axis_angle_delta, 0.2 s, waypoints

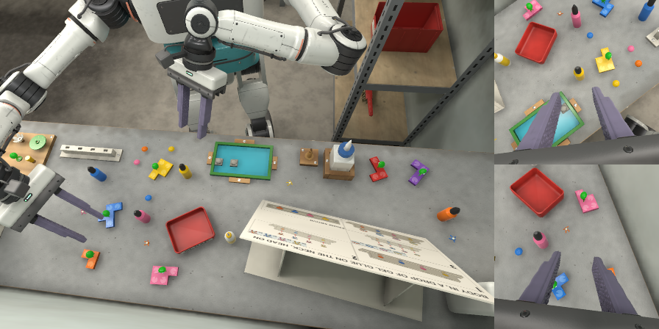R 582 -357 919, 32 38 -87, 76 -65 -1, 50. L 398 -79 963, 35 -31 -88, -71 -70 -3, 50. Base. Camera 806 25 1601, -40 1 -92, 18 98 -6

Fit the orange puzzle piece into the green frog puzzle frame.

right position: 4.4 -3.9 -3.8; rotation: -0.43 0.17 -0.88 3.4
left position: 0.5 -8.2 -4.0; rotation: -0.92 -0.34 -0.22 0.5
base: 0.0 0.0 0.0
